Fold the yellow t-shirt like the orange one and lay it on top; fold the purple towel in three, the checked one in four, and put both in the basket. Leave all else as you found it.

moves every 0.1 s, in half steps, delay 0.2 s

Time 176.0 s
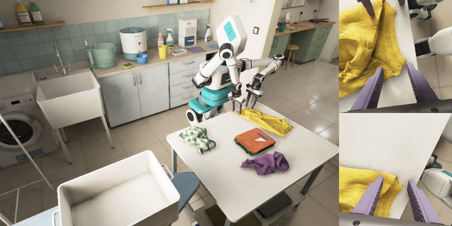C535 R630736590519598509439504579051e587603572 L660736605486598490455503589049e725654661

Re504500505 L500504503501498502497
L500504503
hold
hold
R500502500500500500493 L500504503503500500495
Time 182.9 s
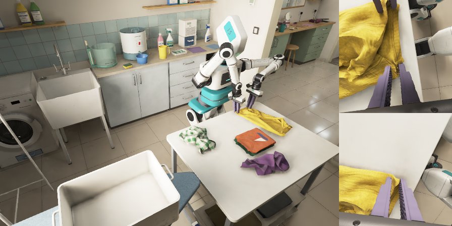C535 R631736590519598509439505579016e587602574 L661736605486599490455502589016e725653660

hold
R498502501500498500493 L500504503500500500492
R498502501500498500493 L500504503500500500492
L498504501501500502492
R497504500501500502500
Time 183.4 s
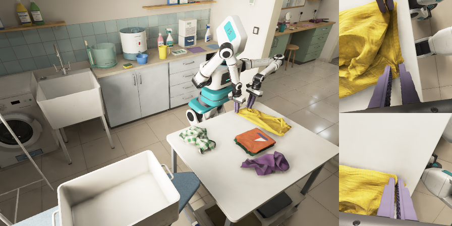C535 R631736590519598509439504579005e587602573 L661736605486599490455503589016e725653660

hold
hold
hold
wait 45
R502478496498500501500e481486508 L503478497500500500500
R505452491497500500500e455474506 L506452492499500498500
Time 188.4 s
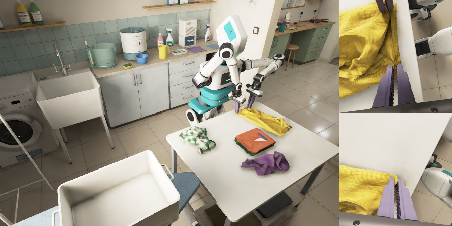C535 R631736590519598510439504579005e587602573 L660736605486598490455502589007e725653660

R509438489496498498500 L509438489497498497495
R511438485496498498500 L510438487
R519442476 L516444479497500500500
R524448467497498497500 L524448470496500498500
R527450464496498498500 L529450466497500497500
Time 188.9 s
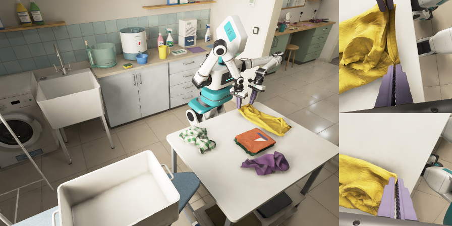C535 R633723587520598507438507578004e576597573 L663722602487598488454504589003e724648663

R529452463496498498500e475504474 L526452465497500497500
R530462464e486508470 L527462467
R529474463497500500500e495508478 L527472467499500498500
R529478463496500498500e500506484 L529476466496500498500
R529478463e501506486 L526478465
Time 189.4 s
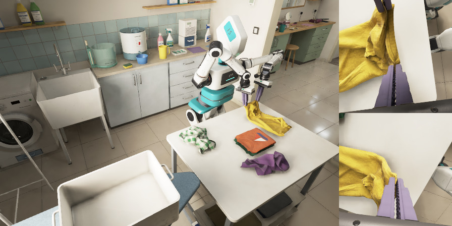C535 R641710577521598505437510577004e568597566 L670710593489598486454507589003e723644663

R529476463497500497500 L526478465497500497500
R529478463 L529478466
R530482462496498498500 L530482464497498497500
R532488457 L530488462
R534492456 L532492460496500498500
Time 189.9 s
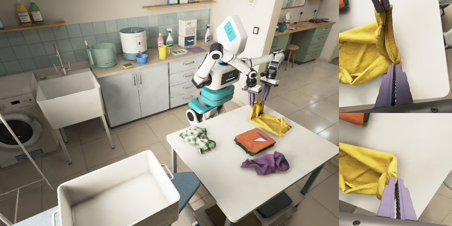C535 R648704567523597503437512577004e568599562 L677704584490598484455509589003e722642659

R534492456497500497500 L532492460e496494485
R534490456 L532490460496500498500
R532490460496500498500 L529490463
R519494476 L519494476
R506498492
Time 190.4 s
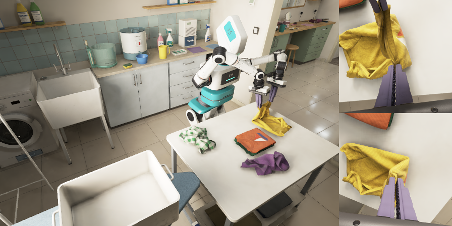C535 R658701555524597501437515576004e573604557 L686701573491598482455512588003e721641655

hold
hold
hold
hold
hold
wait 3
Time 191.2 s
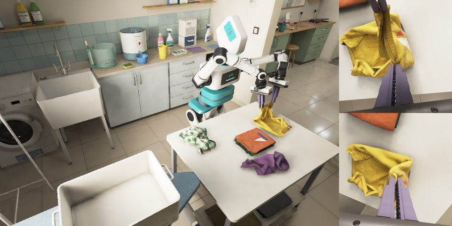C535 R659701553524597500437516576004e574604556 L687701571492598482454512588003e721641653

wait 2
R514502483500498500500 L514502483499500498500
R527504464499498498500 L527504467497500497500
R535508455 L532508457
R535506455497500497500e522530474 L532506457497498497500
R534504456496498498500e517534467 L532504460
R532504457e517538467 L532504460496500498500
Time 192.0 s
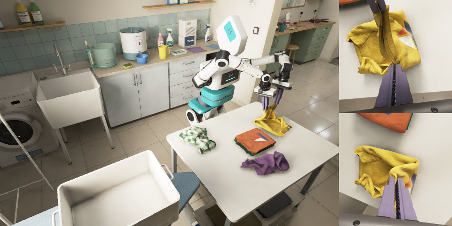C535 R665702546525597500436517575004e578608554 L693702564492598481455513588003e720642649

R531510459497500497500e517538470 L532510463496500498500
R530516462497500497500e518534477 L529516466
R529518463496500498500e521532485 L527518467497500497500
R527518464496498498500e521534485 L527518467
R527518464e519538482 L527518467496498498500
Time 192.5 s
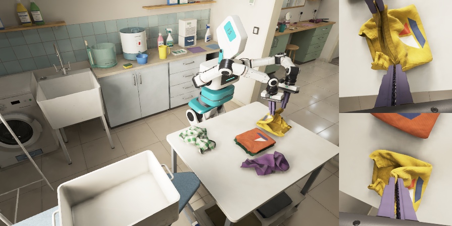C535 R674705535527596498436519574004e583618545 L701705554494598479454516588003e719644642

R529520463497500497500e521538485 L526518465
R529528463497500497500 L529528466497500497500
R529538463497498497500 L529538466496500495500
R529542463495498497500 L529542466
R527542464e521550488 L526542468496500498500
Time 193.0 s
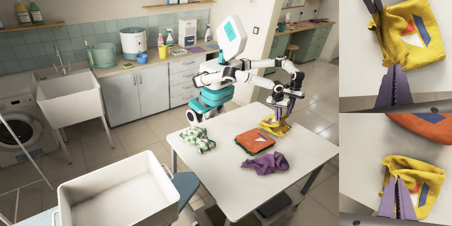C535 R681711525528596497435522573004e589629541 L708711545496597477454518587003e717647636

R521546472495500497500 L519544476495500497500
R513550481496498495500 L513548484
R510550487496498495500 L508550488497498497500
R510546487 L509548489497498497500
R508528494 L506530492497500497500
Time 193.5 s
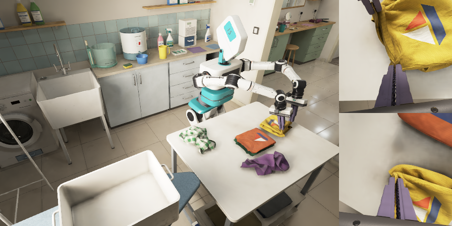C535 R687724518531595494435526571004e595640539 L713723538498597475455522587003e716653631

R502510499497500500500 L503510497
hold
hold
hold
hold
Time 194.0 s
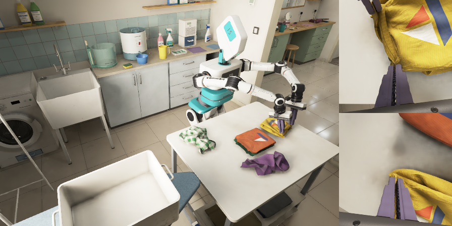C535 R688729516532594492435528571004e596644538 L714729537499596473455523586003e716656630

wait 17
R504502489507498505500 L510502494505494506500
R506504479512498508510 L517504489511492509511
R507506484507500505500 L512504490
R504500492496500498524 L506500495497502497525
R502494496492500494500 L503496497492504494500
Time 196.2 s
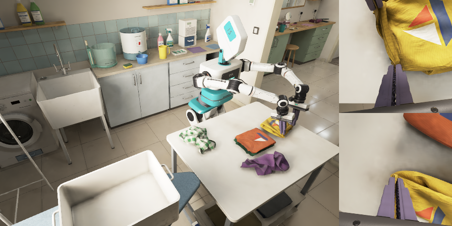C535 R689729514529596497433522571004e599649539 L716729536496597477451518585003e714658626

R502492496492500494516 L502494496492504494513
R503480495496494498500 L503478495497498497500
R503460495500488503506 L505460496501492502505
R502450493501484504500 L503450495502490506500
R502454493499484506500 L505454496504488507500
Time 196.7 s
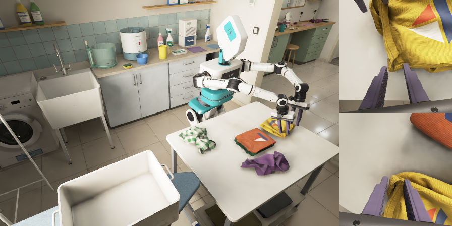C535 R690726512531595494432527568039e598647539 L717726534499597474452522585038e715657627

R503474497 L503472497
R501492502 L502490499
hold
R499500498500500500500
hold
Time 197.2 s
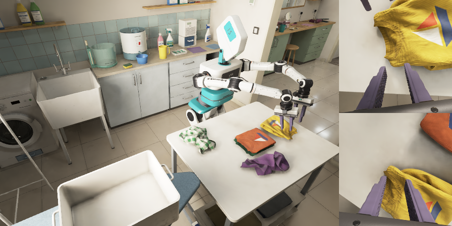C535 R690718512529596497426525562039e601647541 L718718534497597476446519582038e713653625

hold
hold
R499500498497486500500
R496498498492472499503
R493498498489466499500
R495496497489466499500
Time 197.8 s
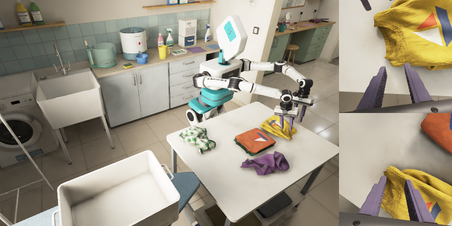C535 R690718511529596497425525561039e600647541 L718718534497597476446519582038e713653625

R496496498490466498500
R496498498492468499504
R493498498490468501500
R493498498490466501500
R495498497489466499500
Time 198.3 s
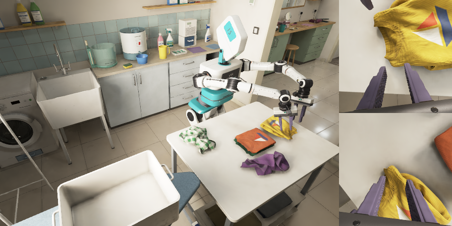C535 R688717511531595497409531529043e597646538 L718718534497597476446519582038e713653625

R495500497490468498503
R494498499492468499500
R493498498490468501500
R495498497489468499500
R495498497490466498500
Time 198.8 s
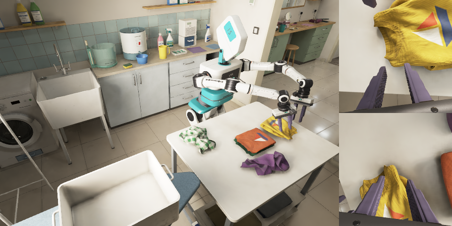C535 R687717510532595498405532497046e594646536 L718718534497597476446519582038e713653625

R494498499492466499500
R493498498490468501503
R493498498490468501500
R494498499489468499504
R496498498489466499500
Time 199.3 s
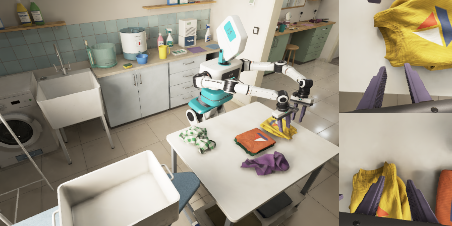C535 R685716509533594499412531464046e591647534 L718718534497597476446519582038e713653625

R495496497492466499504
R493498498492468499500
R494498499489468499500
R498500501489466499500
R503502503488466502500
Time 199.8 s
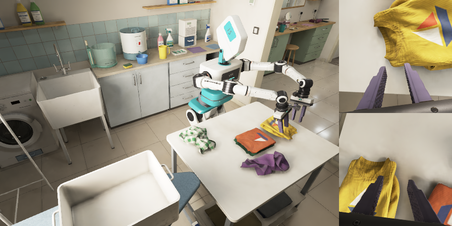C535 R684716509534594501426528439051e589647532 L718718534497597476446519582038e713653625

R504504505488468502500
R505502506488468502503
R505502506488468502500
R507502505488466502500
R505502503488466502500
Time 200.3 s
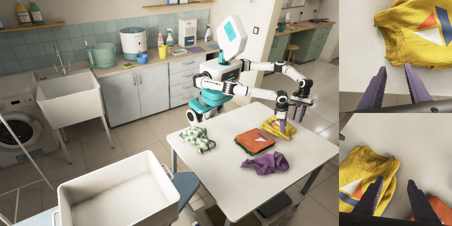C535 R684716510533594501452518414051e590649533 L718718534497597476446519582038e713653625

R504502505487468500500
R504502505487468500500
R504502505488466502500
R505504506488466502500
R507502505488468502500
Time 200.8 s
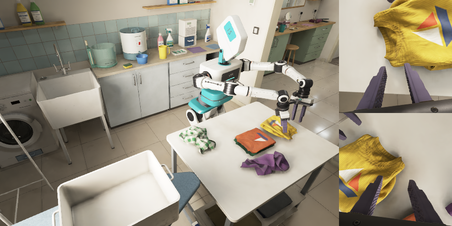C535 R685716511532595501481507402054e592650533 L718718534497597476446519582038e713653625

R504502505488468502500
R504502505487466500500
R504502505487466500500
R504502505488468502503
R505502506488468502500
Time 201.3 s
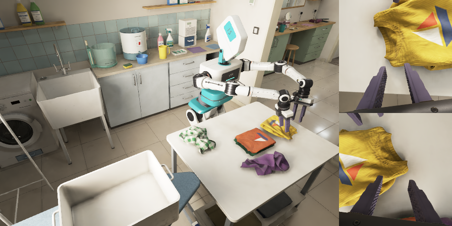C535 R686717513530595500513496401054e594651535 L718718534497597476446519582038e713653625

R507502505488466502500
R505502503488466502500
R505502503487468500500
R505502503487468500500e504492505
R505502503488470502500
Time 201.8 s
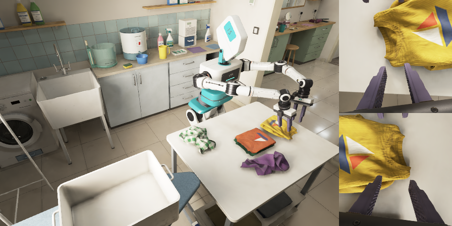C535 R688718514529596499543486411057e596652536 L718718534497597476446519582038e713653625

R503500503493480501500
hold
R499500498
hold
R500500500501502502500 L500500500500502500500
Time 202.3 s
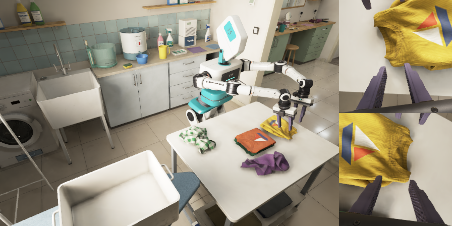C535 R689718515529596497561479423057e596651536 L718718534497597476446519582038e713653625

R494500499506514498500 L501500504499514496500
R490500501510528497500 L502500509496526493503
R486500499512534495500 L503500510494530492500
R486500499512534495500 L505500512494532492504
R486500496513534497500 L502502512495532494500
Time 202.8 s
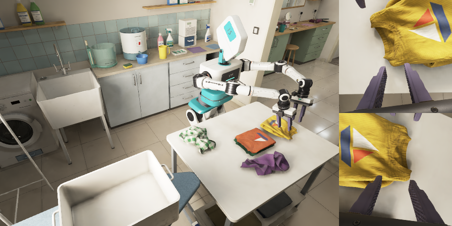C535 R688718514530595498555481419057e595650535 L718718534497597475452520586038e714653626

R487500497513532497500 L502500512495532494500
R486500499512532495500 L502500512495532494500
R486500499512534495500 L502500512496532493500
R487500497513534497500 L502502512495532491500
R487500497513532497500 L502502512494532492503e509498521
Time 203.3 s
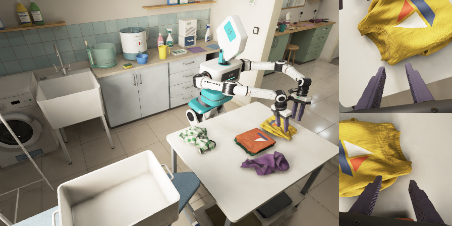C535 R684718514533594498523490403057e588648532 L719718538495596471484528595042e717655632

R486500499512532495500 L502500512495532494500
R486500499512534495500 L502498512495532494504
R486500496512534495500 L502500512495532494500
R489500499512532498500 L502502512495532491500
R498506501512532498500 L497508505497530490500
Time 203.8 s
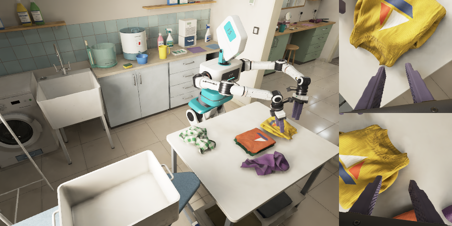C535 R680718513536593498491502400057e582646529 L719718541492594468516533593042e720655637

R507510505510530499500 L492512499498530488500
R511514507509530498500 L488514495498530488500
R512514505509530498500 L486514493497530487500
R509514505510530499500 L489514493497530487500
R509514505510530499500 L491514495497528487500
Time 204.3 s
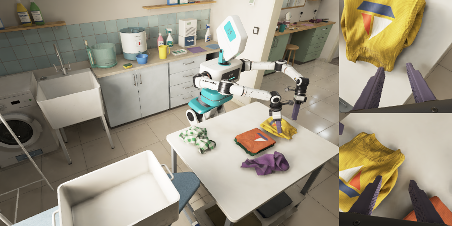C535 R680720514537593497464511407057e582645529 L719720542492594468542533584046e721657639

R511514507509530498500 L491514495497528487500
R511512507509530498500 L489514493497530487500
R511512507509530498500 L489514493497530487500
R512514505509528498500 L491514495498528488500
R507520502506518501500 L492518496499518493500
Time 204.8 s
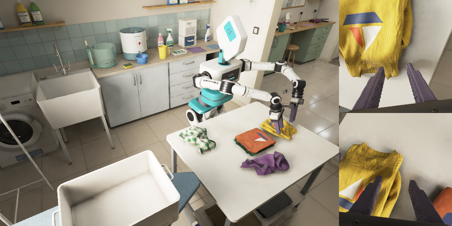C535 R683723515537593494440519422057e585646531 L716724540495594467568528568046e720658638

R503526500 L495524497
R501528502500500500500e507506502 L497528500
R501526502 L497528500
R501524502 L499526498
R503524500 L499524498
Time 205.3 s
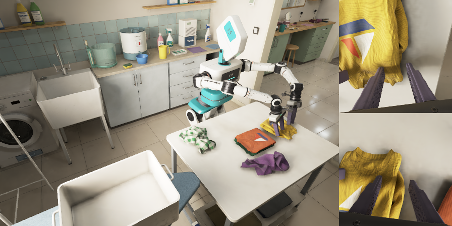C535 R685730516536593493428523435057e588647532 L713730539496594467580523555046e720661637

R501516502 L500516500
hold
hold
hold
hold
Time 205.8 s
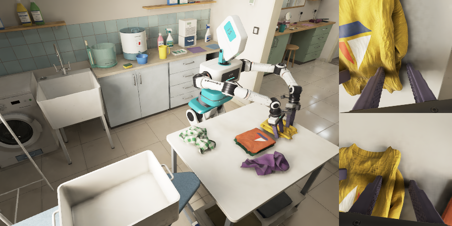C535 R685734517536593493428523434057e589649532 L713734539495594466580524556046e720663636

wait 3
R503504500500500500492 L499504498500500500494
R504506502500500500484 L497506497500500500489
R505508503 L495508497
R507508505500500500476 L493510495500500500483
R507506505 L496508495
R504506502500500500493 L497508497502500499494
R505506503 L495508497
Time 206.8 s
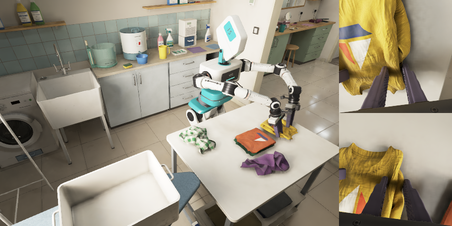C535 R686735517536593492428523435033e590650532 L712735539496594466580524556029e720663636

R504506502500500500492 L496510498501500502495
R505508503 L496512498501500502500
R504510502500500500497 L497512497502500499497
L497512497502500499500
hold
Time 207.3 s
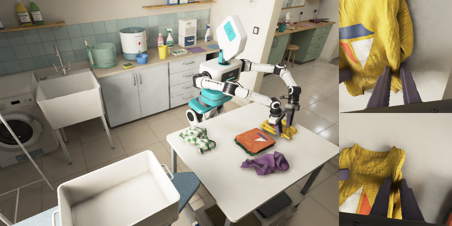C535 R687735518537593492428523435019e591650533 L711735538495594466580524555019e720663635

R500510500501500502492 L500512500503500500492
R499510498501500502492 L500512500503500500492
R497510497500500503495 L503516503502500499495
R497510497500500503495 L503516503502500499495
R499510496498500501495 L503516503503498500495
